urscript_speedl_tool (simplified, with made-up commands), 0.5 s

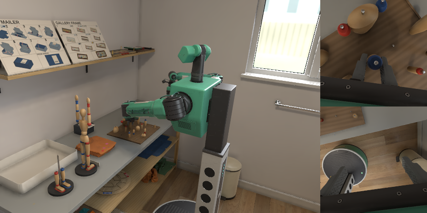R 132 648 1969, 0 100 0, 48 0 88, 110. L -207 864 1907, -16 87 47, 94 0 33, 26. Base. Camera 927, 2 34 94, 100 -6 0

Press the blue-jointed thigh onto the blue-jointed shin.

right: speedl(in_tool([0.000, 0.000, 0.000, 0.00, 0.00, 0.00]), a=5)
right: rq_move(0)
left: speedl(in_tool([0.023, -0.005, -0.069, 0.00, -0.03, -0.01]), a=5)
left: rq_move(253)
set_base([0.000, 0.000, 0.000])
